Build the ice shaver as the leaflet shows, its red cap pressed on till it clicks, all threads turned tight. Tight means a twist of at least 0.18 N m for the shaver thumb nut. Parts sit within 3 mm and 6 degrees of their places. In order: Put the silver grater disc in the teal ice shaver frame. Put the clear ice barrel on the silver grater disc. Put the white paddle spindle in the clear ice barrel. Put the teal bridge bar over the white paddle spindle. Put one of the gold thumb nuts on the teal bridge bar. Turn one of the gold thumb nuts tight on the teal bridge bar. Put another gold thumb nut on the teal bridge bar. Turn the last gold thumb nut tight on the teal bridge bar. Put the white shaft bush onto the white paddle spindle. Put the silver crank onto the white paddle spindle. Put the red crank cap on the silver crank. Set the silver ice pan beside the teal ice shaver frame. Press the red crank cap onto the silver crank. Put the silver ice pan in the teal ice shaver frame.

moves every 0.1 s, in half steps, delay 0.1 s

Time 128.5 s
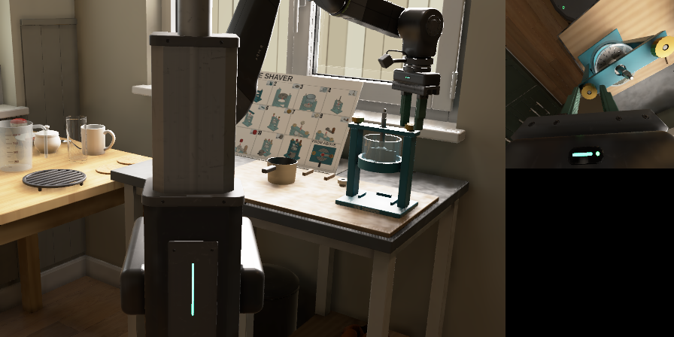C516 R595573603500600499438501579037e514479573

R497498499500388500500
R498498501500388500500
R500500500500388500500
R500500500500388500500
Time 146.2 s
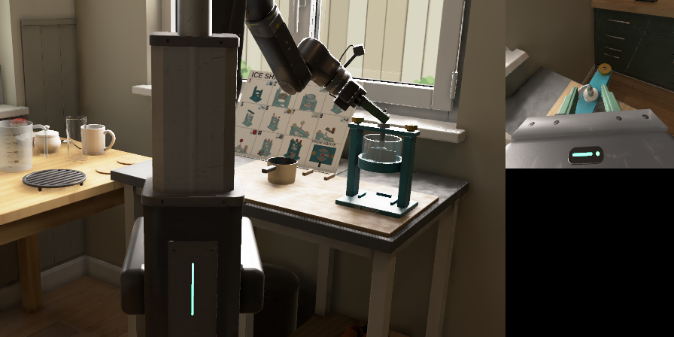C516 R579568614581559495494500400044e488470567

R407488526500492500500
R401508528501492502500
R400518531501492502500
R400520531501490502500
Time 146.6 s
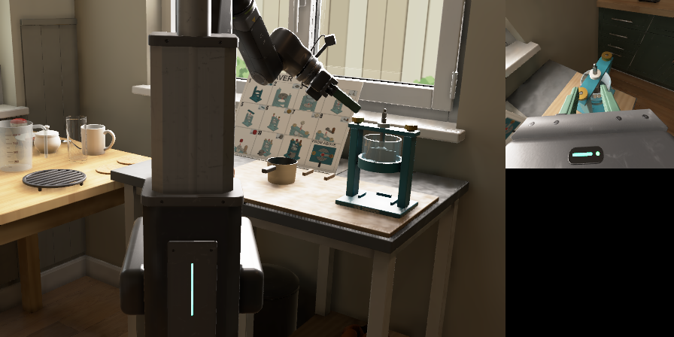C516 R559566619581559500499500400041e479469563

R399522529500490500500
R399524529499492503500
R400526531499490503500
R402528530501490502500
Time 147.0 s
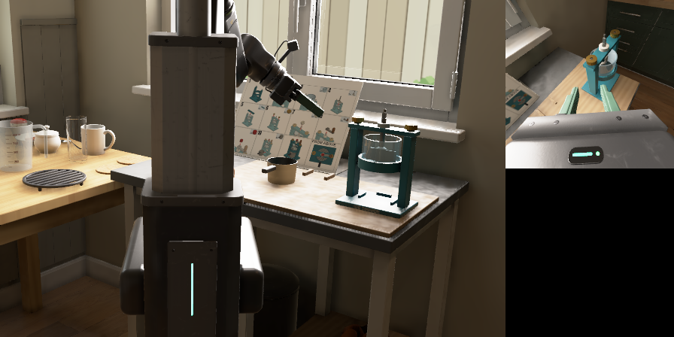C516 R538571625580559505506500400041e475469565

R404532529501490502500
R404536529499492503500
R404540529499492503500
R406542528501490502500
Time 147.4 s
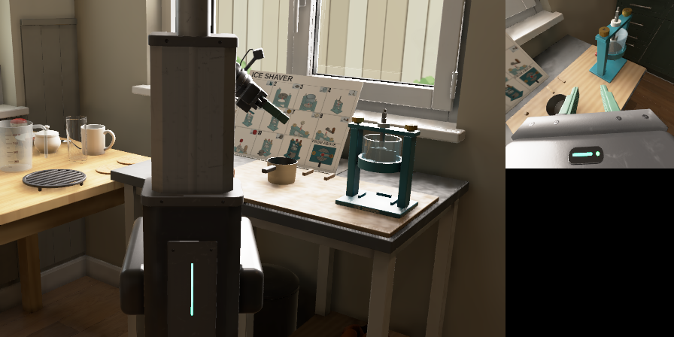C516 R517578631579560511513500401041e469471572

R408544529501490502500
R408548529499490503500
R408550529499490503500
R409550527499492503500
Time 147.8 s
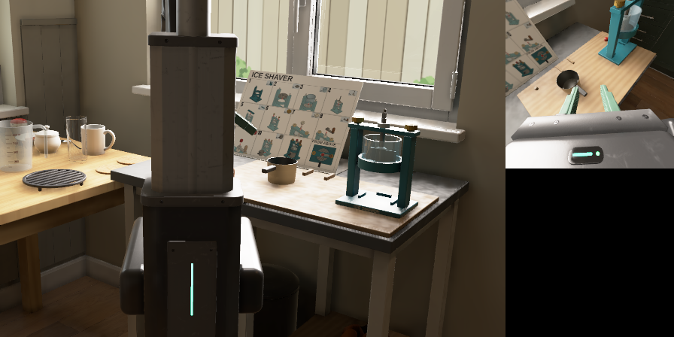C516 R500586637578560516520500402041e461474581

R409550527501492502500
R411552526501490502500
R420558527499490503500
R437564526499492503500
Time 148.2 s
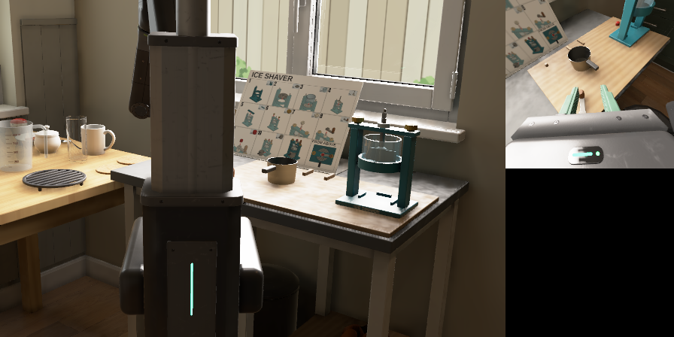C516 R478598643576561522527500404041e444482594

R469560519
R500546511501498502500
R510526502
R506508500
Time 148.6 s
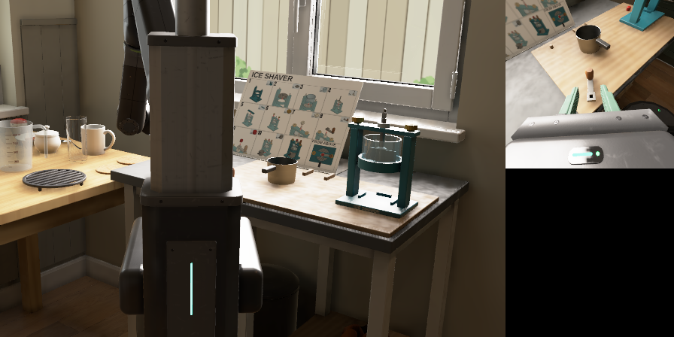C516 R472610647575561523530500405041e438489603

hold
hold
hold
hold
hold
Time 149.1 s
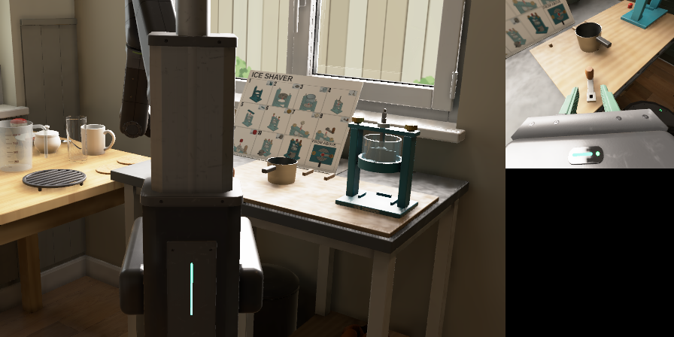C516 R473610647575562524530500405041e439489603

R503498497
hold
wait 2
R512518502
R519538505
